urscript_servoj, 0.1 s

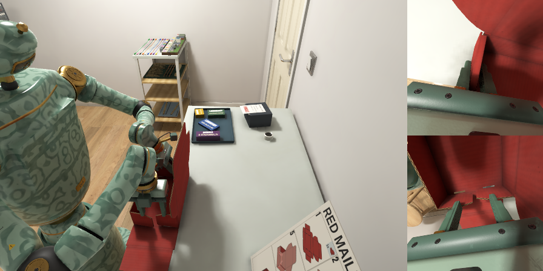R joints 75 30 -69 107 119 -131 26, 459 -115 918, 1 -1 -100, 100 5 1, 55. L joints 53 30 -65 120 64 -118 110, 485 110 867, 53 -1 -85, 1 -100 1, 18. Torso joints 293. Base. Camera 678 -559 1552, -10 80 -60, 99 10 -3
servoj([1.3063, 0.5157, -1.1980, 1.8656, 2.0755, -2.2888, 0.4526]) # right
rq_move(127) # right
servoj([0.9269, 0.5303, -1.1268, 2.0933, 1.1151, -2.0648, 1.9177]) # left
rq_move(214) # left
set_torso([0.293])
set_base([0.000, 0.000, 0.0000])

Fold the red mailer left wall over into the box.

servoj([1.2811, 0.5105, -1.1973, 1.8477, 2.0525, -2.2828, 0.4355]) # right
rq_move(123) # right
servoj([0.9318, 0.5385, -1.1206, 2.0940, 1.1355, -2.0845, 1.9235]) # left
rq_move(226) # left
set_base([0.000, 0.000, -0.0003])
